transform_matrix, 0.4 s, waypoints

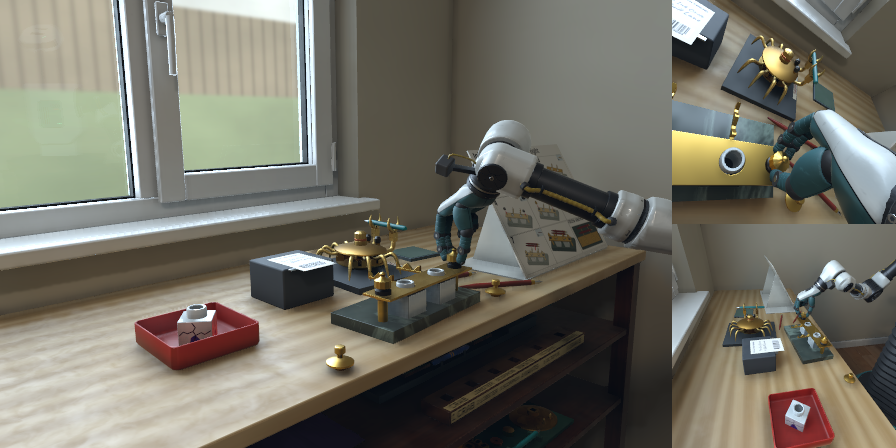R 508 -441 87, 0 1 -100, 69 -73 0, 18, tips 14 30 124, 24 63 125, 6 63 125, -10 41 57, -22 41 52. Base. Camera 383 517 317, 34 -92 -18, -94 -34 -2
matrix: 0.728 0.686 0.005 0.508 0.686 -0.728 0.011 -0.441 0.011 -0.005 -1.000 0.087; gripper: 0.018; thumb: 0.014 0.030 0.124; index: 0.024 0.063 0.125; middle: 0.006 0.063 0.125; ring: -0.010 0.041 0.057; little: -0.022 0.041 0.052
base: 0.000 0.000 0.000

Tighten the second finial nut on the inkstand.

matrix: 0.983 -0.181 0.002 0.509 -0.181 -0.983 -0.001 -0.441 0.003 0.000 -1.000 0.088; gripper: 0.004; thumb: 0.016 0.033 0.124; index: 0.024 0.061 0.125; middle: 0.006 0.062 0.125; ring: -0.010 0.042 0.056; little: -0.022 0.042 0.051
